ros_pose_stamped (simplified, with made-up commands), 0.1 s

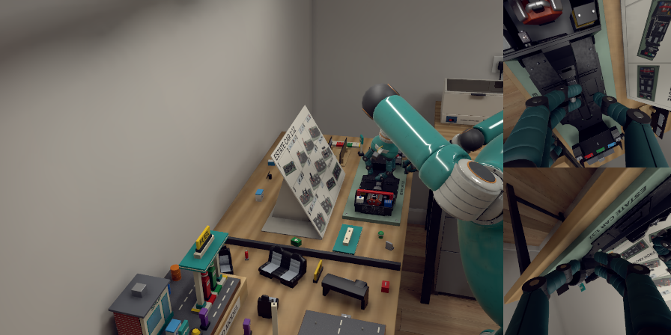R 494 -257 857, 75 20 -63, 10 90 41, 20, tips 0 -19 145, 12 18 147, -12 18 147. L 536 -114 880, 27 -2 -96, 95 18 26, 16, tips 0 17 145, 12 -16 146, -12 -16 147. Base. Camera -343 1147 1688, 69 -57 -46, -66 -75 -6
right_pose: {position: {x: 0.4936, y: -0.2572, z: 0.8570}, orientation: {x: 0.134, y: 0.892, z: 0.173, w: 0.396}}
right_gripper: {position: 0.0200}
right_thumb: {thumb_x: 0.0000, thumb_y: -0.0189, thumb_z: 0.1453}
right_index: {index_x: 0.0115, index_y: 0.0181, index_z: 0.1468}
right_middle: {middle_x: -0.0115, middle_y: 0.0182, middle_z: 0.1469}
left_pose: {position: {x: 0.5355, y: -0.1136, z: 0.8803}, orientation: {x: 0.637, y: 0.759, z: 0.080, w: 0.112}}
left_gripper: {position: 0.0164}
left_thumb: {thumb_x: 0.0000, thumb_y: 0.0175, thumb_z: 0.1454}
left_index: {index_x: 0.0115, index_y: -0.0159, index_z: 0.1463}
left_middle: {middle_x: -0.0115, middle_y: -0.0162, middle_z: 0.1466}
base: {forward: 0.0000, left: 0.0000, turn_left: 0.000}

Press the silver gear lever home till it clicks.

right_thumb: {thumb_x: 0.0000, thumb_y: -0.0190, thumb_z: 0.1452}
right_index: {index_x: 0.0115, index_y: 0.0178, index_z: 0.1467}
right_middle: {middle_x: -0.0115, middle_y: 0.0178, middle_z: 0.1470}
left_pose: {position: {x: 0.5349, y: -0.1144, z: 0.8794}, orientation: {x: 0.685, y: 0.715, z: 0.072, w: 0.117}}
left_gripper: {position: 0.0168}
left_thumb: {thumb_x: 0.0000, thumb_y: 0.0172, thumb_z: 0.1453}
left_index: {index_x: 0.0115, index_y: -0.0160, index_z: 0.1462}
left_middle: {middle_x: -0.0115, middle_y: -0.0157, middle_z: 0.1470}
base: {forward: 0.0001, left: 0.0000, turn_left: 0.000}
